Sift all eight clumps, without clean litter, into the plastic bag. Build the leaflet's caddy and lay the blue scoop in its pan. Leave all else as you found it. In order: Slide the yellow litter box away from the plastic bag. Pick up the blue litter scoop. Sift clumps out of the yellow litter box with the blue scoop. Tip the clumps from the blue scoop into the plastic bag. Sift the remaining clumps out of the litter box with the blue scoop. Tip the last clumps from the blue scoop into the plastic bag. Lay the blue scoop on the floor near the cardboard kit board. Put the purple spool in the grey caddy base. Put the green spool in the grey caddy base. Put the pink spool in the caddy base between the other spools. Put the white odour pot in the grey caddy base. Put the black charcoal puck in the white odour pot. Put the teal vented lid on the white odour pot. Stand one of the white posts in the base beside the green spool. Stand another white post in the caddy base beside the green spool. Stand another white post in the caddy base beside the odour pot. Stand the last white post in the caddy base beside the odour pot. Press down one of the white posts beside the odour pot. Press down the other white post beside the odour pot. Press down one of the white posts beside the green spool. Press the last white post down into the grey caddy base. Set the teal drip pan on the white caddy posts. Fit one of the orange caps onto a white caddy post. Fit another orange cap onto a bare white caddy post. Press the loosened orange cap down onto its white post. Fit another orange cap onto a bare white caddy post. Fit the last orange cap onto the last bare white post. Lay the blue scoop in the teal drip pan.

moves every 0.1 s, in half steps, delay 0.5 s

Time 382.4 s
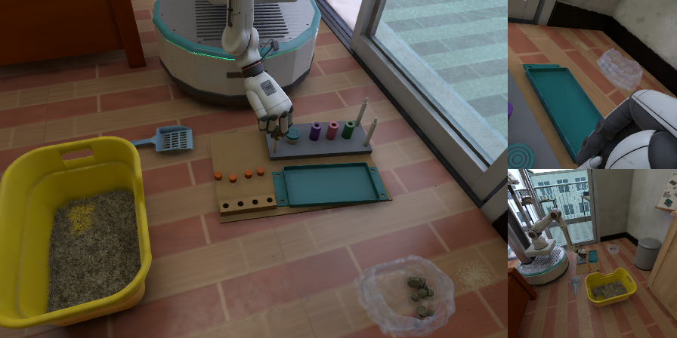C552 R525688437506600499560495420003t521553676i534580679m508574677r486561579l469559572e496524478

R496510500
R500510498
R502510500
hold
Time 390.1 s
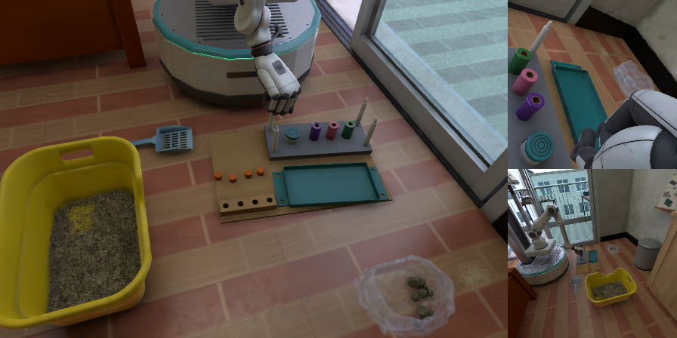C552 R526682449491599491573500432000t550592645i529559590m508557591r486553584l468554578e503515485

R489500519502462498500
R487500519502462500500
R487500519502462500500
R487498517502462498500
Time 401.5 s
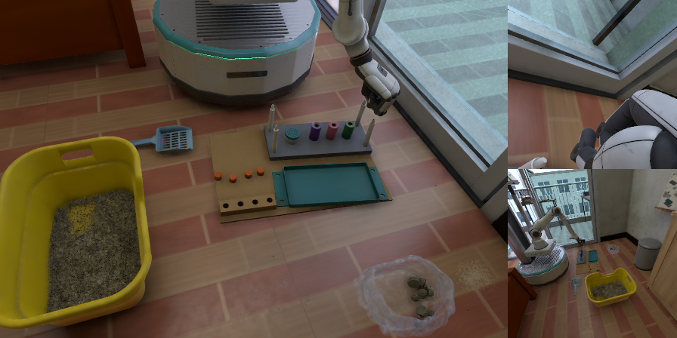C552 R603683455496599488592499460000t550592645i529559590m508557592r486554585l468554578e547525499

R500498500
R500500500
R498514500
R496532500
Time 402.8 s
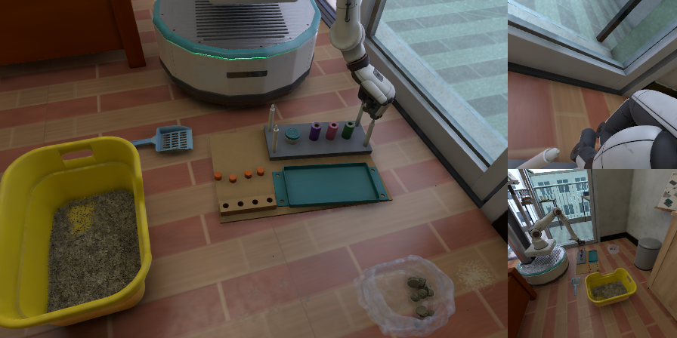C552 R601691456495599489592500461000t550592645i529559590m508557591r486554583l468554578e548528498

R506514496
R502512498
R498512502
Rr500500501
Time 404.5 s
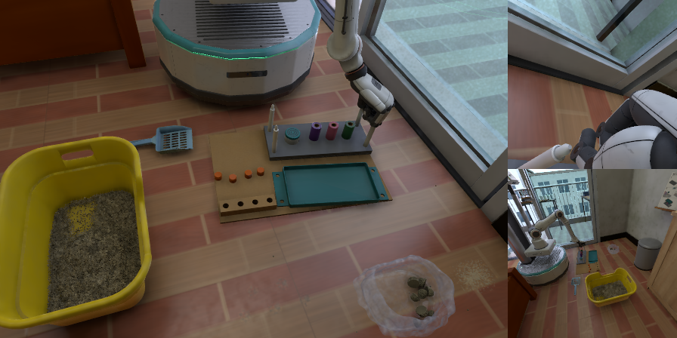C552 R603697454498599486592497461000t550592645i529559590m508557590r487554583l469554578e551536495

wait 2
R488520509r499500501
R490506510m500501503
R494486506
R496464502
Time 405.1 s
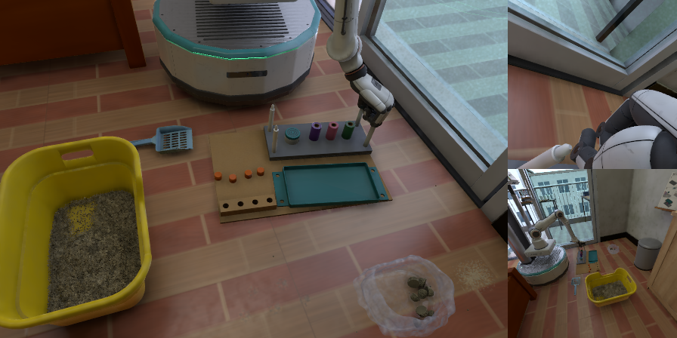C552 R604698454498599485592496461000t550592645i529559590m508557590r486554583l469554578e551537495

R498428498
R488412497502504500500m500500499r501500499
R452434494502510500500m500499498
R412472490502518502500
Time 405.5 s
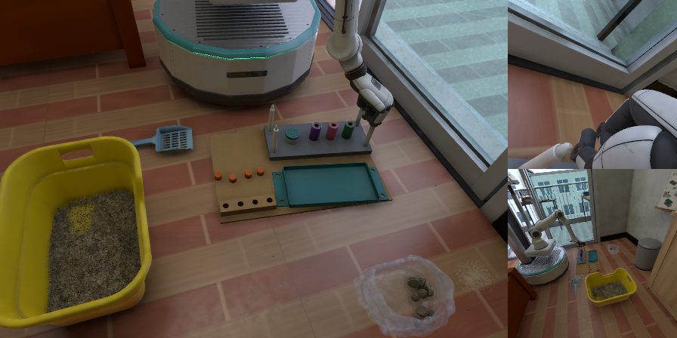C552 R602697455496599488592499461000t550592645i529559590m508558592r485554584l468554578e550535496

R391492487502522502500
R389498487500522500500
R387500487500522502500
R387500485500524502500
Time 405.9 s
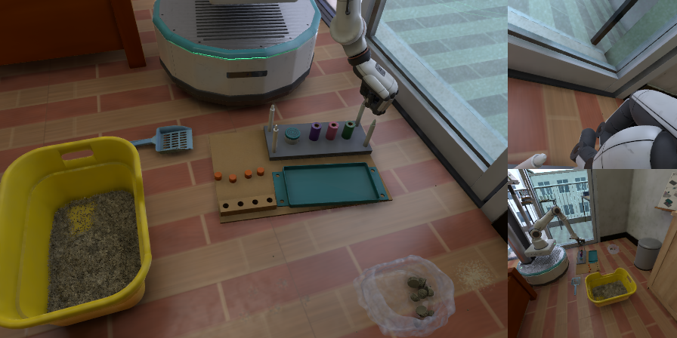C552 R600683455496599488591499459000t550592645i529559590m508558592r485554584l468554578e546524499

R389500485500524502500
R387500487500522502500
R387500487500522502500
R387498485500524502500
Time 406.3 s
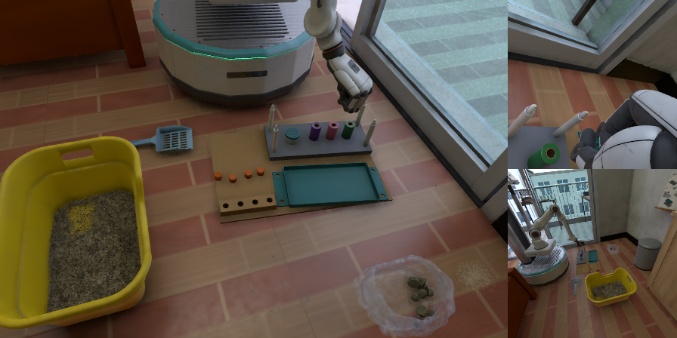C552 R577681452494599490584499445000t550592645i529559590m508557591r486554583l468554578e536518496

R387500485500524502500
R395506487500522504500
R422536496500514504500
R456562506498506502500
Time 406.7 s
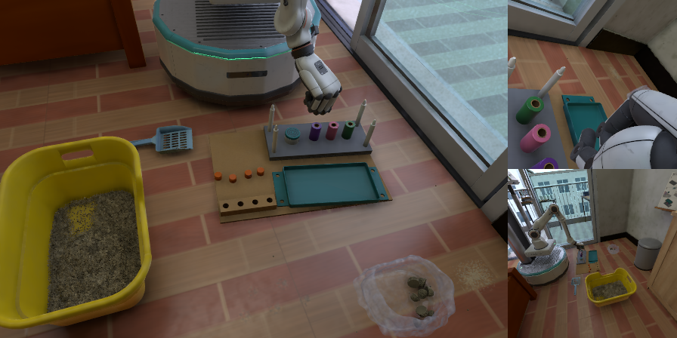C552 R550681449493599492572499430000t550592645i529559590m508557591r486554583l468554578e521515490

R482560507498502502500
R494542504
R498530502
R502526500
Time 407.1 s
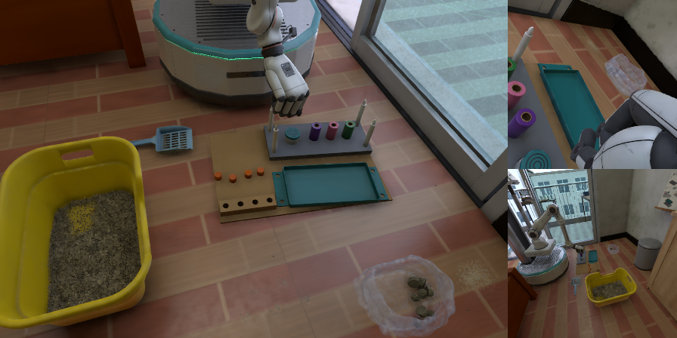C552 R530682446491599493561500421000t550592645i529559590m508557591r486554583l468554578e510515487

R506516494
R508512494
R506510496m500501500
hold
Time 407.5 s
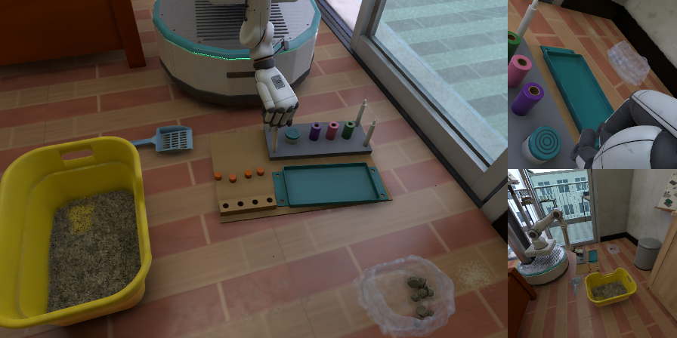C552 R526694447491599493560500420000t550592645i529559590m508557591r486554583l468554578e508526479

R500506502
hold
hold
R496510502
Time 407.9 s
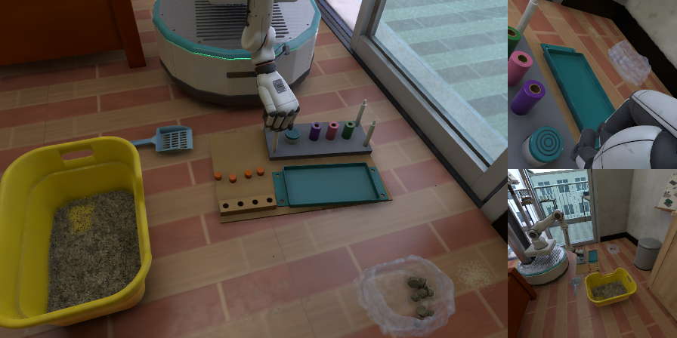C552 R528696446490599491560499420000t550592645i529559590m508557590r486553583l469554578e509529477

R494514502r499500501
R496518504m500500501
R498522506
R498526508
R498528510m501500502
hold
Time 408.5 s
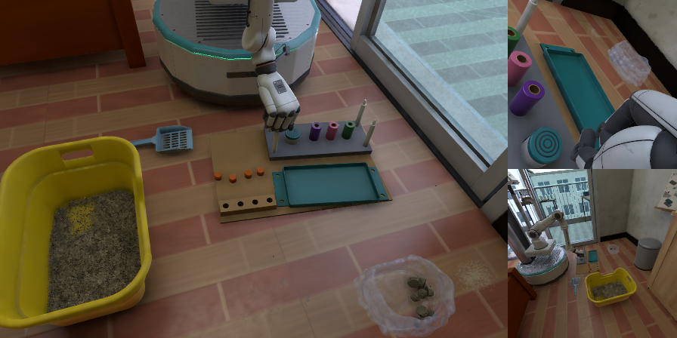C552 R527697445490599491560499420000t550592645i529559590m507558590r486554583l469554578e509530477

hold
R496526510m501499503
R496526510510502500500
hold
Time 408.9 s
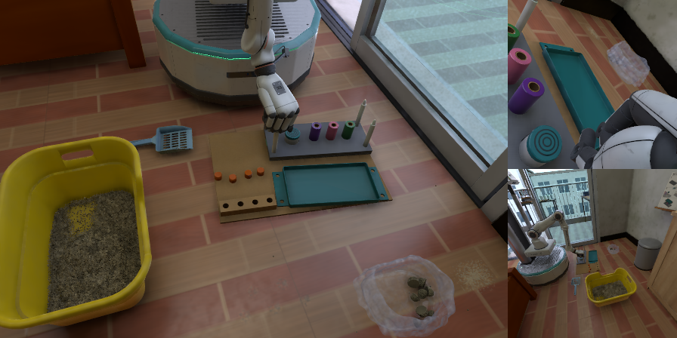C552 R527698445491599489560497420000t550592645i529559590m507557589r486554583l469554578e509531476

hold
R496512510
R496496508m500501502
R498472504
R498448500
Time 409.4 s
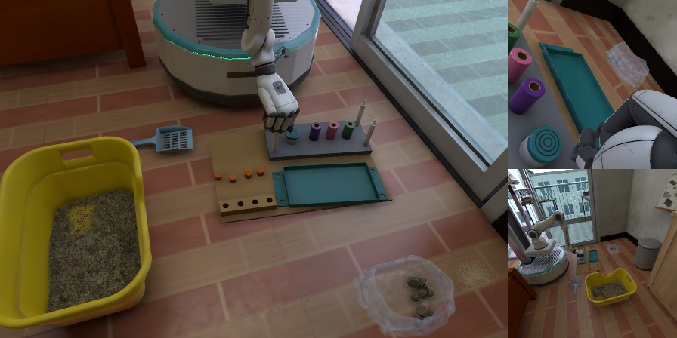C552 R528698445491599489560497420000t550592645i529559590m508556590r486553583l469554578e509532476

R500424498r500500499
R500416500m500500499
R500428500
R500450502m499500498
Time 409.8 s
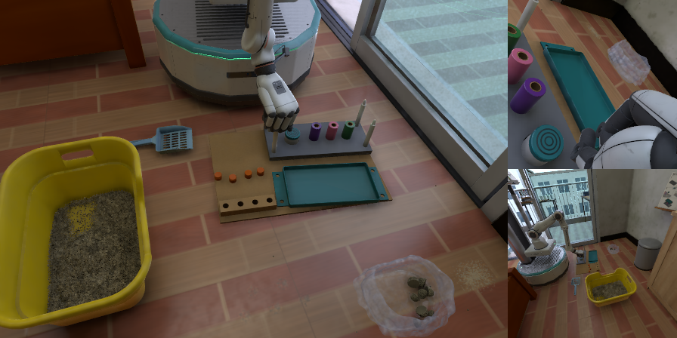C552 R527697446490599491560499420000t550592645i529559590m508557592r486554584l469554578e509530477

R500474502
Rm500500499
hold
hold
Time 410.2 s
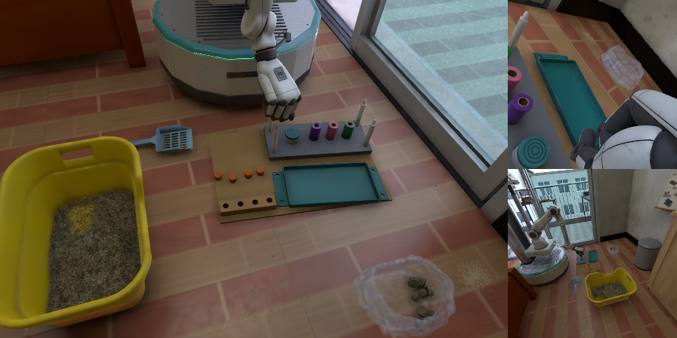C552 R527683446490599492560500420000t550592645i529559590m508557592r486554584l468554578e507516485

Ri500500501
Rt500490509i500499515m500500507r500500501
Rt496452532i503525557m499512538r500500518l501497509
Rt488398528i504582569m498552564r497524558l499505544
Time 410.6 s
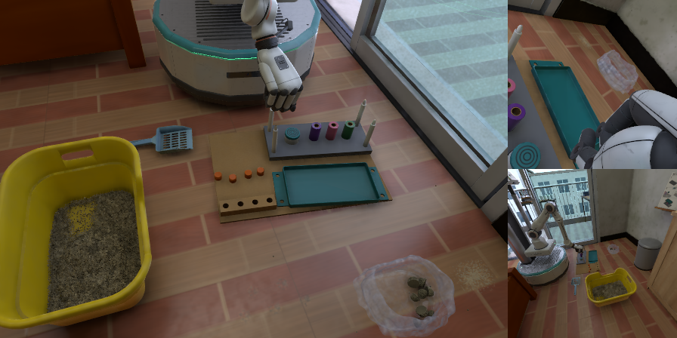C552 R527676446490599493560500420000t550592645i529559590m508557591r486554583l468554578e506510490

Rt477376498i504617541m498609554r495580573l493554571
Rt483408480i500593505m499613520r494630538l486617538
Rt490449475i496543489r499608502l487616497
Rt492481484i497519490m500528490l494569472
Rt495493492m500509495r502515491l501520483
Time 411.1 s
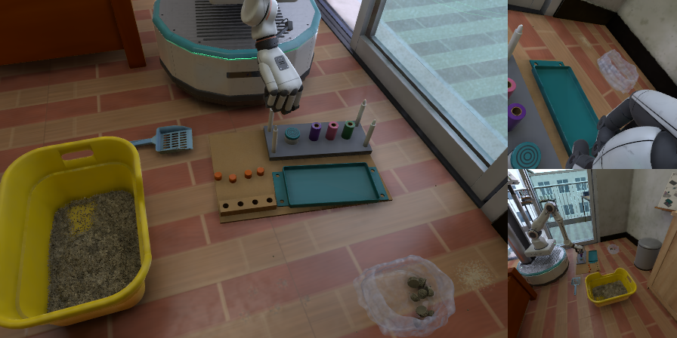C552 R527676446490599493560500420000t548566668i530566629m507560615r486552594l469551583e506510490

Rt500497496l501508489
hold
R502500500t497502499i500498502m500499502r500499502l502497503
R512500491500504500500t495508505i500492508m500493508r500493508l503491510
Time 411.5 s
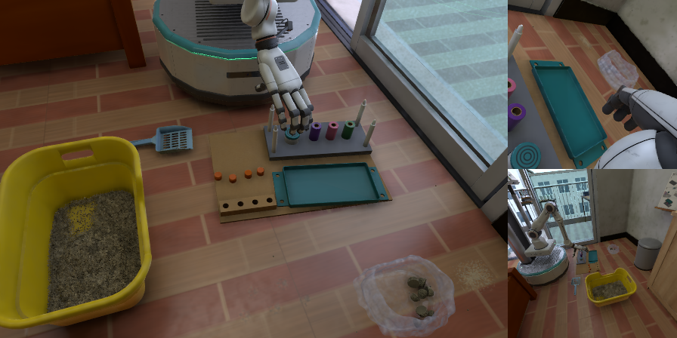C552 R527676446490599493560500420137t527449653i530677652m506681651r481682646l455671626e506510490

R525498477500508498500t496511510i500488512m500488512r500488512l503487513
R542498460500516496500t499512511i500488512m500488512r500487512l501487512
R557498447500522496500t500510509i500488511m500488511r500487511l500488510
R567498437502524496500t500511507i500488510m500488510r500488510l499494504
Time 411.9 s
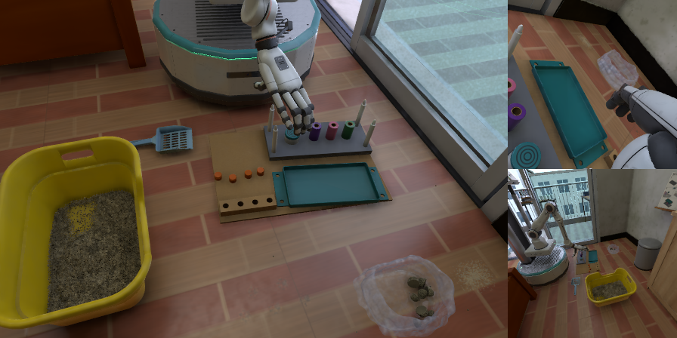C552 R527676446490599493560500420137t526447649i530684648m506685649r482686644l457675621e506510490

R573496431500526494500t500510506i500487510m500488510r500488509l500496503
R575496432500528494500i500488508m500488508r500489508
R575496432498528496500t500504502i500494504m500494504r500495503
R571498435498526496500t500502501i500496502m500496502r500496503
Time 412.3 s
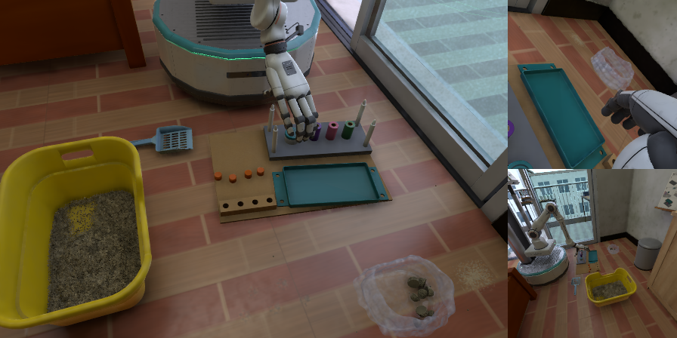C552 R536677438492600495550500414137t521460661i530671662m506671663r482671658l460657639e513512490

R565500439498524496500t500504502
R561512445498522494500t500505503
R561534445498520494500t500501500i500497502m500498501
R548556456500518496500t500498499i500499501m500499501
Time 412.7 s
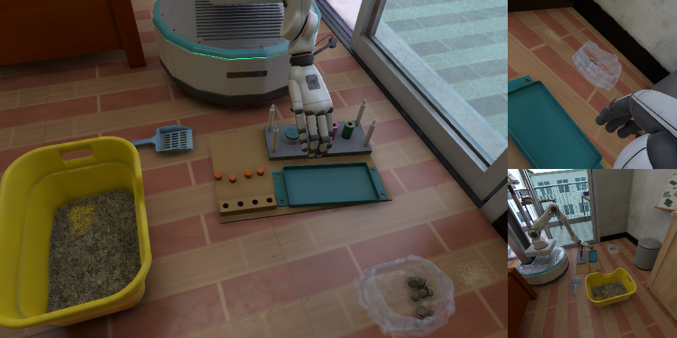C552 R550677425495600499534501406137t522470667i530657672m506658673r482658668l460652643e521515490

R529572473498510500500t500501500m499500500
R513570487496504500500t500507503i500498500m500499500
R502556494t500504503i500501500m500501500
R500532498t500501500i500499500m500499500
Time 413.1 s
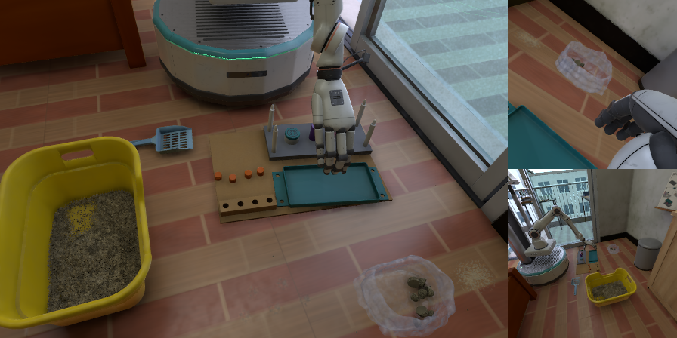C552 R565679413499600500516501401137t521475670i530655673m506656674r482656670l460652642e530522489

R498512500t500504501i500497501m500498501
Rt500500501i500501500m500500499
Ri500503499m500501500
Rt500498500
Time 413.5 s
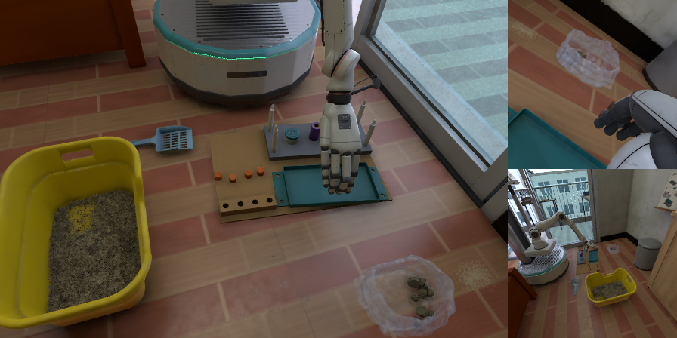C552 R571695407500600501509501400137t521479671i530653674m506655675r482656670l460652642e537540483

R500504500
R500518498
R498534498
R498548496
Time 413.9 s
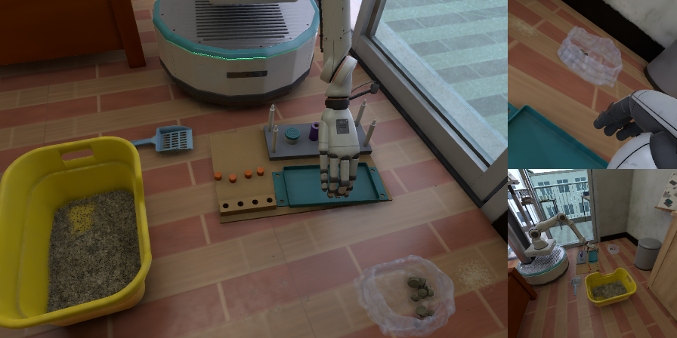C552 R571697407500600500510500400137t521479672i530653675m506654675r482656670l460652642e537542483

R500554496
R500552498
R498542500
R498532500
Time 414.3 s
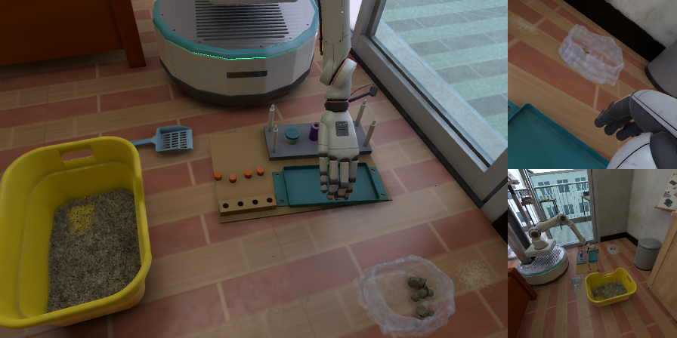C552 R571700407500600500510500400137t521478672i530655674m506655675r482656670l460652642e538543482

R500522500
hold
hold
hold
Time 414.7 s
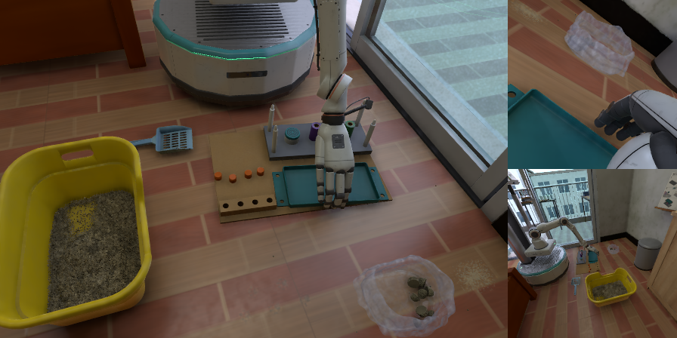C552 R570711406499600501510501400137t521478672i530655674m506655675r482656670l460652642e538554480

hold
Ri500494503m500494503r500494503l500492505
Ri500488504m500489503r500489503l500488507
Ri500487504m500488502r500487502
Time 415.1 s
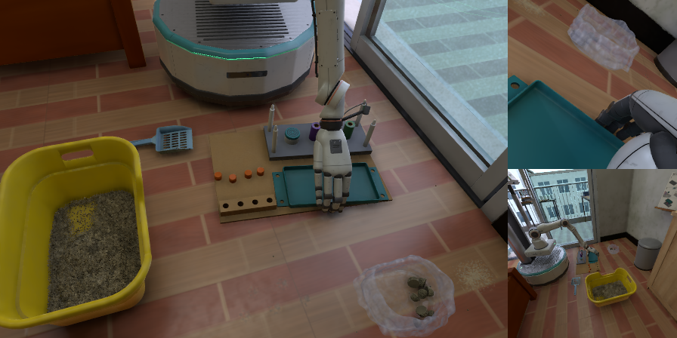C552 R570715406500600500509500400137t521478672i530655674m506655675r482656670l460652642e539559479

Rt500503501i500499500m500501500r500496501l500499501
Rt500515504i500499501m500502500
Rt500525506i500494502m500499500r500502500
Rt500526506i499487504m500494501r500496501
Rt500522505i499484505r500494502
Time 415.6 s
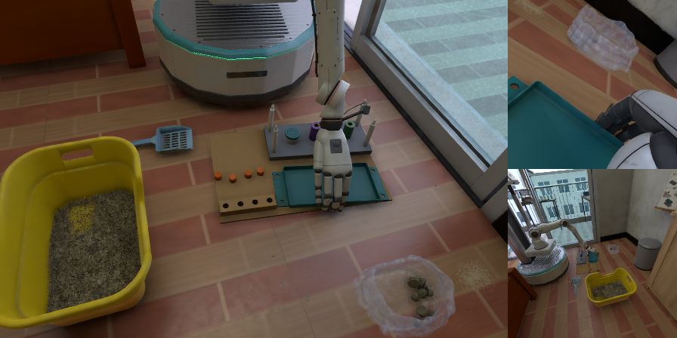C552 R570715406500600500509500400137t521477671i530647677m506647677r482646672l460642649e539559479

Rt500522504i499483505m500493501r500493502
hold
Rr501496501
hold
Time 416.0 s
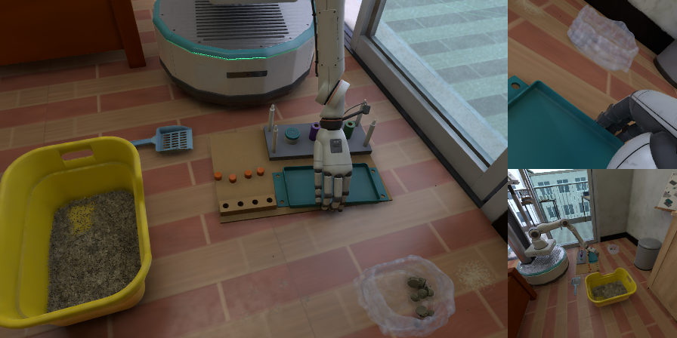C552 R570715406500600500510500400137t522482673i530652675m506650677r482649672l460643648e539558479

R500492500
R500478500t498522504i500483505
R500452498
R500424498
R500406500
R500398500
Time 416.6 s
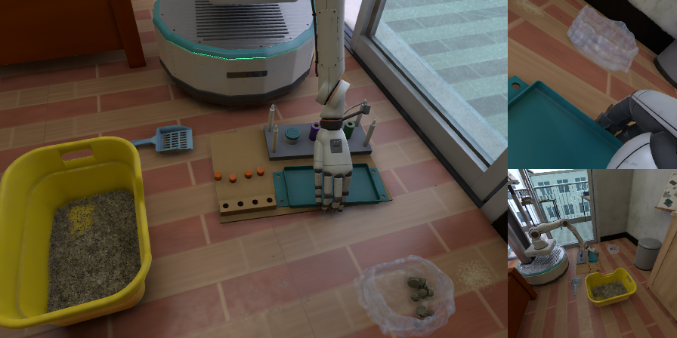C552 R570715406500600500510500400137t522482673i529652676m506649677r482648673l460642648e539558479

R500394502
R498394502
R497406516
R494430542
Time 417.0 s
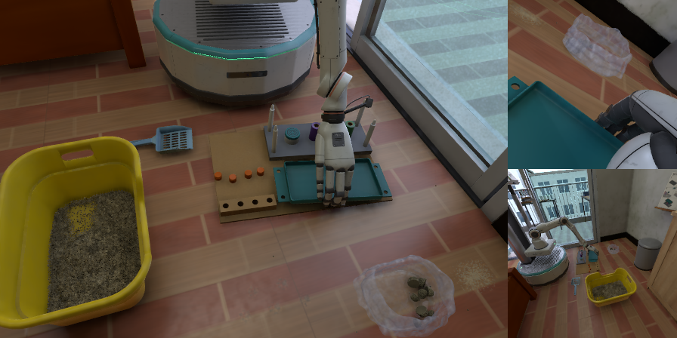C552 R570703406500600499509499400137t522482673i530652676m506649677r482648673l460642648e537546482

R491460568
R490484580
R490498582502498500500t497522504
R490502584
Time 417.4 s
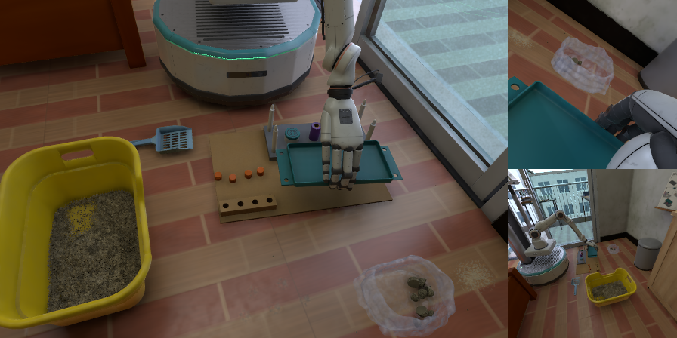C552 R570681406500600499509499400137t522482673i530652676m506649677r482648673l460642648e534528488

R488500584
R490500584
R490502584502498500500
R490502580t500522505
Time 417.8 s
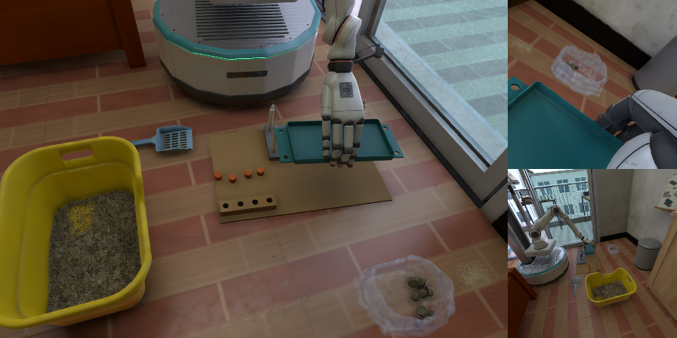C552 R569674419500600499509499400137t522482673i530652676m506649677r482648673l460642648e534519493

R490502574
R493498556
R496498534
R497498514
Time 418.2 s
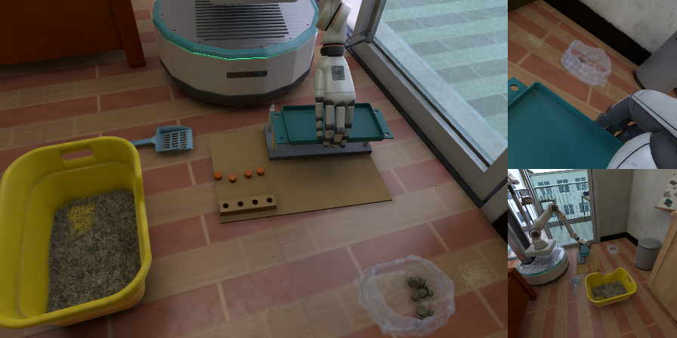C552 R567675439500600499510499401137t520482673i530652676m506649677r482648673l460642648e537513501

hold
R500498500
hold
R500502502500498500500t501523505i499485504
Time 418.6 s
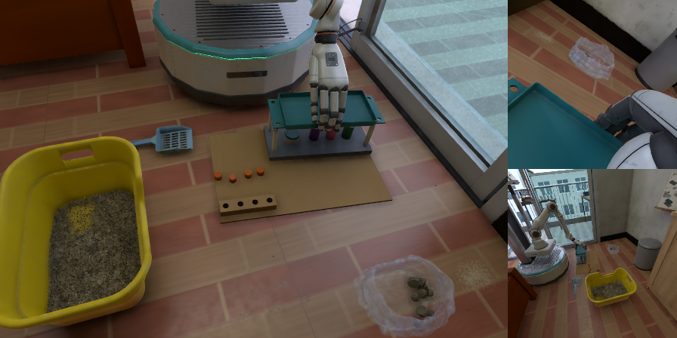C552 R565675453500600499511499401137t520480673i530650676m506648678r482647673l460642648e540511505

R500512504
R500518506502498498500
R500520504
R500516500
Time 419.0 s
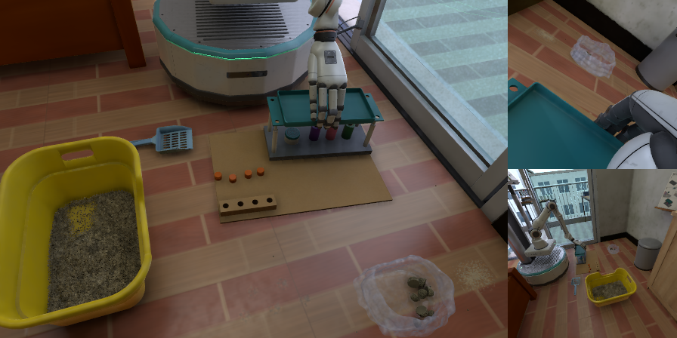C552 R565676454500600500511500401137t520480673i530651676m506648678r482648673l460642648e540511505

R500516500
R502516500
R502516498
R502512498498500500500
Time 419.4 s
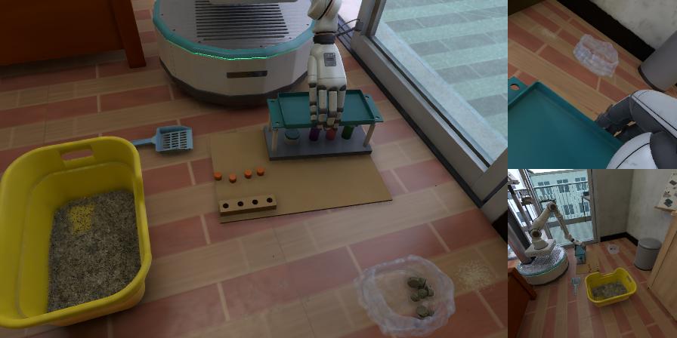C552 R565679455501600501512501401137t522481673i530651676m506648677r482648673l460642648e541514503

R502504498
hold
hold
Rt499511503i500491503m501496501r500497501l500501500
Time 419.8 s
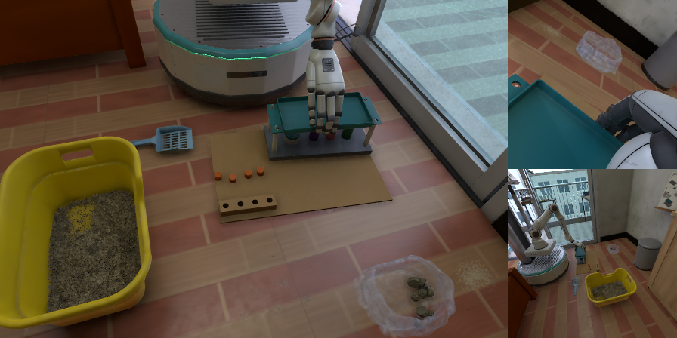C552 R565683455501600501512501401137t521481674i529651676m505649677r482648673l460642648e542517502

R500500498t500501500i500499500m500499500r500499500
Rt500499500i500501499m500501500r500501500
Rt500499500i500502499m500502500r500502500l500501499
Ri500503498m500503499r500503499l500502499
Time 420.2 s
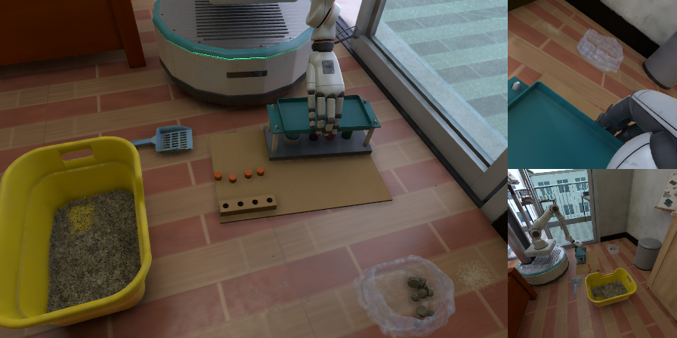C552 R565684455501600501512501401137t521481674i529651676m505649677r482648673l460642648e543518501

Rt501500500i500503498m500504499r500503498
Rt500496498i500507496m500507496r500508495l500509495
R500498500t500490493i500512492m500511493r500510494l500514491
R500488502t500492493i500509494m500508494r500510494
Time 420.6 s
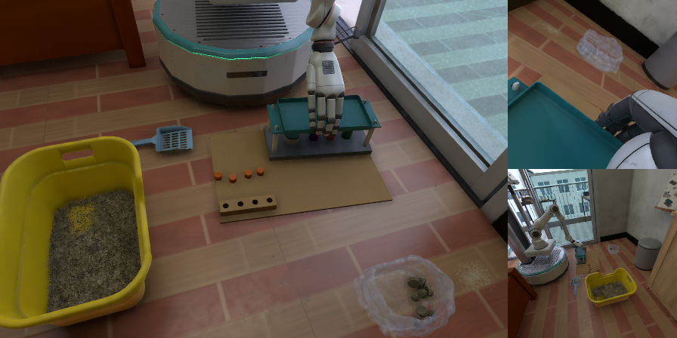C552 R566684455501600501512501401137t521476672i529652675m505649677r482649673l460643648e543518501

R498476502t500498496i500503497m500504497r500505497
R498462500t501503501i500498502
R500452500t498504502i500497503
R500456500t500502501
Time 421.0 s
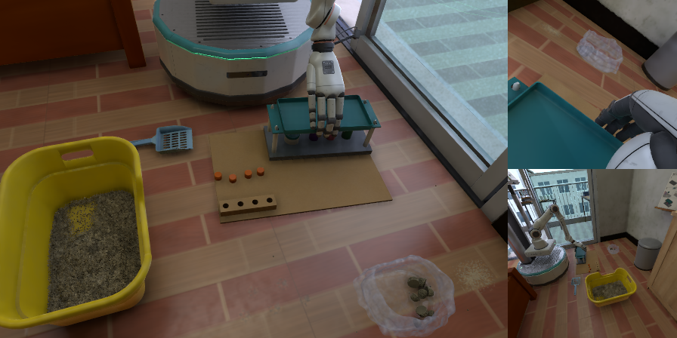C552 R566684454501600500512500401137t522472670i529660670m505657673r482657668l460652643e543518501

R500470502
R500484500
hold
hold
